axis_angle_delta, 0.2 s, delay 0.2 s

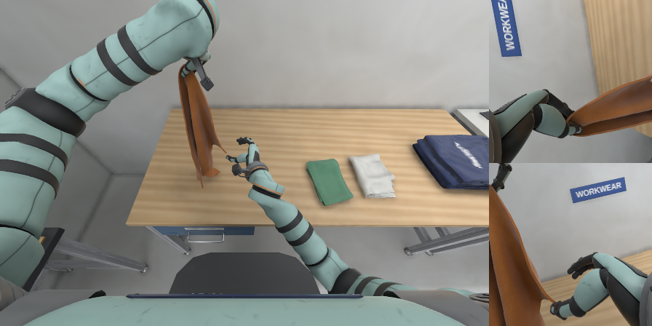R 453 33 1094, 54 73 -42, 84 -51 18, 54, tips 13 6 104, 18 73 105, 3 73 105. L 527 147 1305, 27 65 -71, -90 44 6, 0, tips 13 -31 106, 19 -42 105, 4 -41 106. Base. Head 0 53. Camera 71 1 1531, 60 0 -80, 0 -100 0

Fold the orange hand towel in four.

right position: 1.8 2.7 -1.6; rotation: -0.50 0.21 0.84 0.1; thumb: 0.0 0.0 0.0; index: 0.0 0.0 0.0; middle: 0.0 0.0 0.0
left position: 0.0 0.0 0.0; rotation: 0.64 0.75 0.16 0.1; thumb: 0.1 -1.9 -0.7; index: -0.3 1.3 -0.6; middle: 0.0 0.5 -0.3
base: 0.0 0.0 0.0
